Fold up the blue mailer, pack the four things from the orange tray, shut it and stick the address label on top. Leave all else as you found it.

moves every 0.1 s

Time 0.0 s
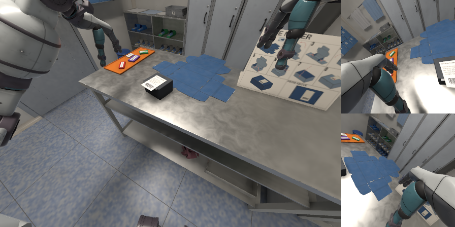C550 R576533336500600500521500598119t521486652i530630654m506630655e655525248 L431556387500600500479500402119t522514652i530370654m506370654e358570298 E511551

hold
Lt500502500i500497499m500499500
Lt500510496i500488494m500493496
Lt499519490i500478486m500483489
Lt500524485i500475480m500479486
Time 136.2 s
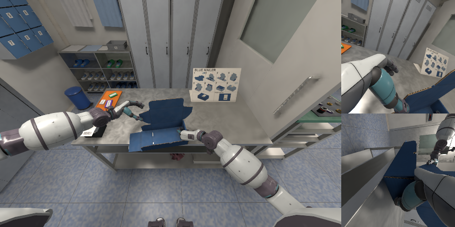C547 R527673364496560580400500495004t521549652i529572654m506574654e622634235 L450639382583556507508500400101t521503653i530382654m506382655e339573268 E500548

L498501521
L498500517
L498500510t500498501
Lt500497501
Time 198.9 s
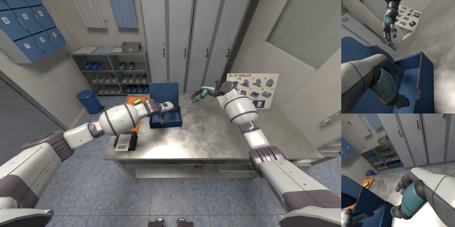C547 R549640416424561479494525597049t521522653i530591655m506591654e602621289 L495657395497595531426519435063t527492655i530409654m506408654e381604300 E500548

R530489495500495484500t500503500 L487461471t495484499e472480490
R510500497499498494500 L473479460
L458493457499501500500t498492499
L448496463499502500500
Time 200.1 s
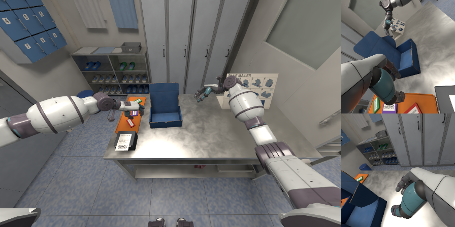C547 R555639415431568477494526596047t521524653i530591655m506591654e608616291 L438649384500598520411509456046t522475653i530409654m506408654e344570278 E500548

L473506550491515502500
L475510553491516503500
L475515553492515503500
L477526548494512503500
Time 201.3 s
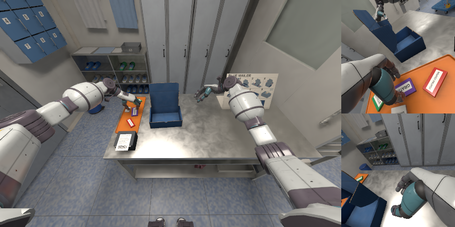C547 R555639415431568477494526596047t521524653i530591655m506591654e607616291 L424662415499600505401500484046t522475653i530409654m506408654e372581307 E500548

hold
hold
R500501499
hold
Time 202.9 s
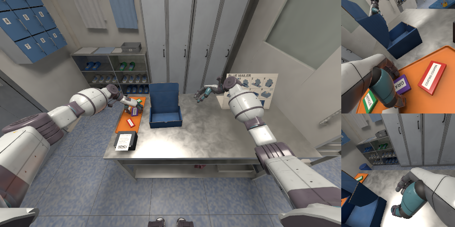C547 R554640415430568477494526596047t521524653i530591655m506591654e607616291 L425673415500600507401501487067t521486653i530398654m506398655e376586309 E500548

hold
Lt500498500i500502501m500502500
L500504500t500494500i500505500m500505500
L500503500t500491500i500509500m500509500
Lt500488500i500512500m500510500
Lt501489500i500512500m500511500
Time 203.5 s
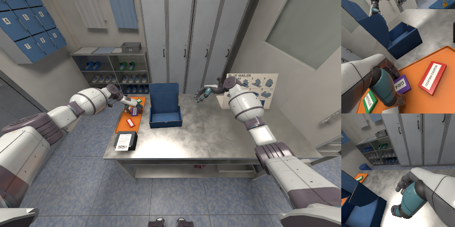C547 R554640415430568477494526596047t521524653i530591655m506591654e607616291 L425673415500600506401501487054t521480653i530405655m506406655e376586308 E500548

Lt501500500i500512500m500500499
Lt501496499i500502499m500502499
Lt501488498i500505499m500503499
Lt501482497i500507498m500505499
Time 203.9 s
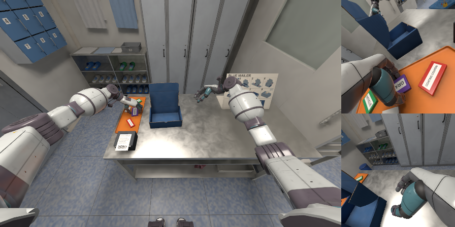C547 R554640415430568477494526596047t521524653i530591655m506591654e607616291 L425673415500600507401501487051t521478653i530407655m506407654e376586308 E500548

Li500509499
L499503500t501483497i500512498m500508498
L499499500
L499495500
L499487500
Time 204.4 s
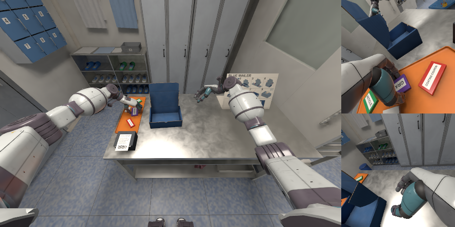C547 R554640415431568477494526596047t521524653i530591655m506591654e607616291 L425672414499600507401500487049t522477653i530407655m506408654e375585308 E500548

L500480500
L500473500
L500471499e490484499
L500480500
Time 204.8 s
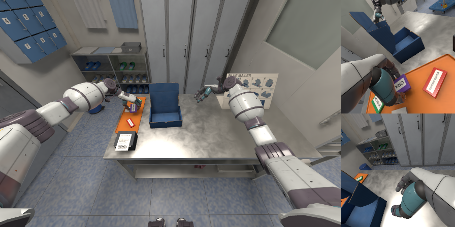C547 R555639415430568477494526596047t521524653i530591655m506591654e607616291 L425660415499600507401500487049t522478653i530407655m506408654e371581307 E500548

Lt500484497i500511498
hold
hold
hold
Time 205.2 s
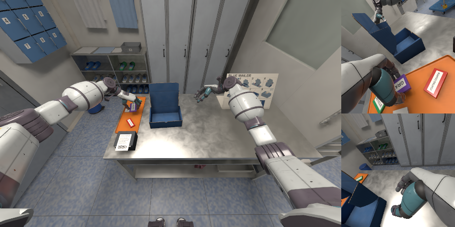C547 R554640415430568477494526596047t521524653i530591655m506591654e607616291 L425660415499600507401500487050t521478653i530408654m506408654e371579307 E500548

hold
L501500498
L501499497
L500499498
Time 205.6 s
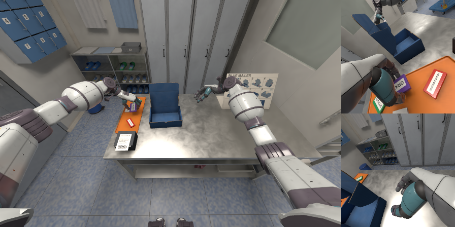C547 R555640415430568477494526596047t521524653i530591655m506591654e607616291 L425660414499600507401500487050t521478653i530408654m506408654e370579307 E500548

hold
hold
L507482484500493500500
L514465468501485500500
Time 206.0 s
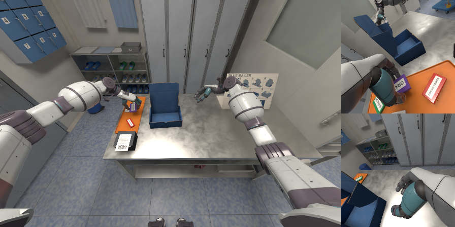C548 R554640415430568477494527596047t521524653i530591655m506591654e607616290 L427655409498600506402499480050t521478653i530408654m506408654e367578303 E500548

L517467454501480500500
L521483446500478499500e459479459
L524495444500478499500
L525498447500478498500e474493464
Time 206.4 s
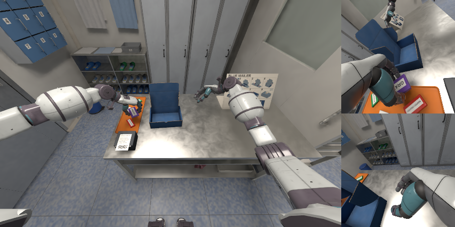C547 R555640415430568477494526596047t521524653i530591655m506591654e607616291 L435649388495600506414499450050t521478653i530408654m506408654e349569288 E500548

L529499452500479498500e484512468
L536500458500480499500e495523478
L545501468500481499500
L555498487500484499500
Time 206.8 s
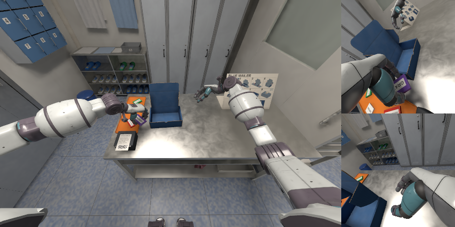C547 R555639416430568477494526596047t521524653i530591655m506591654e608616292 L451648372495600505432501427050t521478653i530408654m506408654e346576279 E500548

L561501502499488500500
L564502513499491500500
L562501522500493500500e546525542
L557501529501496500500e548519543
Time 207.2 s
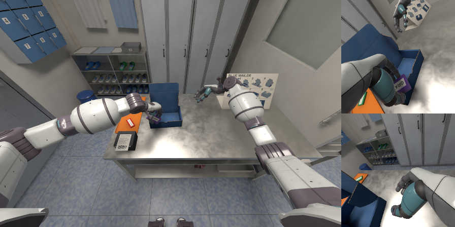C547 R554640415431568477494526596047t521524653i530591655m506591654e607616291 L477649377495600503442500418050t521478653i530408654m506408654e362588293 E500548

L552503535501498500500t499483497e549515541
L547508537e549513536
L538514536
L521528526
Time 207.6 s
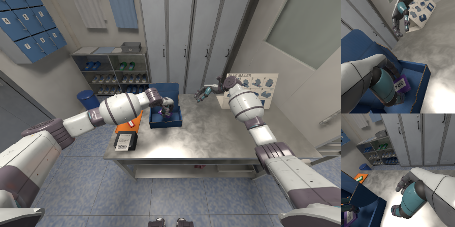C547 R554639415431568477494526596047t521524653i530591655m506591654e607616291 L496653392495600503443500418049t520478653i530408654m506408654e383594308 E500548

L507540515
L499544506
L498539502501500500500e507514495
L498531500t501483498e505509496
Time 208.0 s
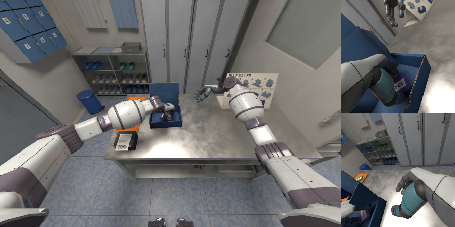C547 R555639415431568477494526596047t521524653i530591655m506591654e608616291 L497670394494600503443500418049t520478653i530408654m506408654e389601308 E500548

L500520500
hold
hold
hold
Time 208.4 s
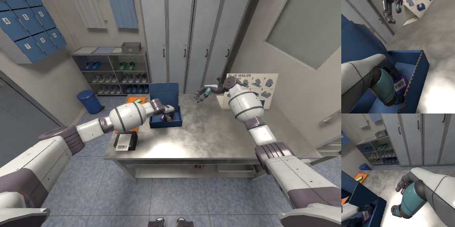C547 R555640415430568477494526596047t521524653i530591655m506591654e607616291 L497674395494600504443500418050t520478653i530408654m506408654e390603307 E500548

L499501500
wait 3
L500501501t502483497
hold
hold
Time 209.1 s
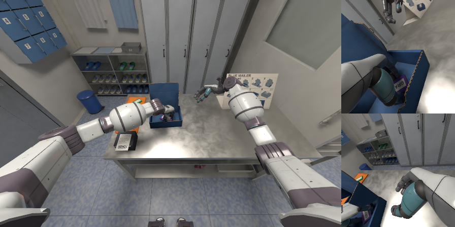C547 R555640415431568477494526596047t521524653i530591655m506591654e607616291 L497674395495600504443500418050t521479653i530408654m506408654e390603307 E500548

Lt502485498i500508499m501506499
Lt501494500i500503500m500503500
Lt499500500i500499500m499500500
Lt500501500m500499500
Li500499500m500499500
Lt500501500i500499500m500499500
Lt500502500i500497500m500497500
Lt500505500i500493500m500493500
Lt501506500i500491500
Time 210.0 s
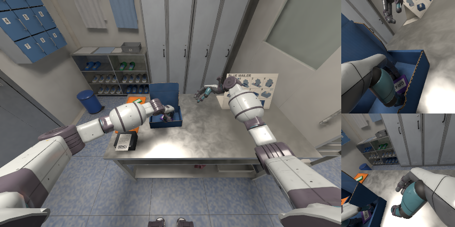C547 R555640415431568477494526596047t521524653i530591655m506591654e607616291 L497674395495600504443500418060t520483653i530403654m506402655e390603307 E500548

Li500492500
Li500494500
Lt501501500
L500501500
Li500498500
Lt501495500i500503501m500502500
Lt501491499i500506500m500503499
